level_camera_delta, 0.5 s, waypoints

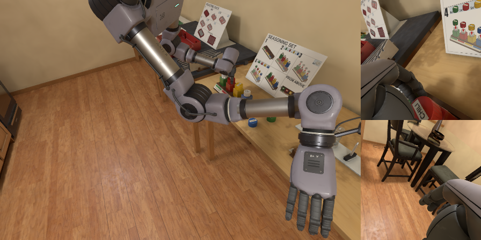R 239 485 243, 11 99 -8, -40 -3 -92, 96, tips 15 -12 123, 26 105 124, 5 106 125, -16 106 122, -40 102 103. L 218 702 1156, 1 100 0, -11 0 -99, 43, tips 15 -18 124, 23 -76 125, 5 -75 126, -11 -40 66, -27 -37 59. Base. Camera 809, -8 64 76, 99 13 0

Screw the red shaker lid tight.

R500500500 L500500500500544500481t500483496i500509498m500510497r500500498l500499498
